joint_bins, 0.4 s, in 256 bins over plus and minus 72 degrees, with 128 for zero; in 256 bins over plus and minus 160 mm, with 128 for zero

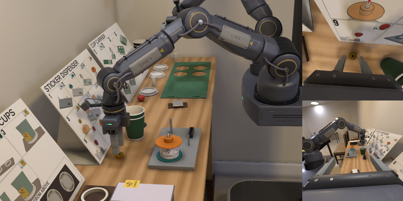R joints 10 28 -7 100 60 86 51, 450 -115 1074, -2 99 -15, 100 2 -3, 110. L joints 11 57 -36 52 14 66 145, 578 478 843, 0 0 -100, 0 -100 0, 43. Torso joints 492. Base. Camera 237 1505 1444, 19 -90 -39, -98 -18 -7

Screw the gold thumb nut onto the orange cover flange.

128 128 128 128 128 128 128 255 130 132 129 129 129 124 127 99 128 128 128 128
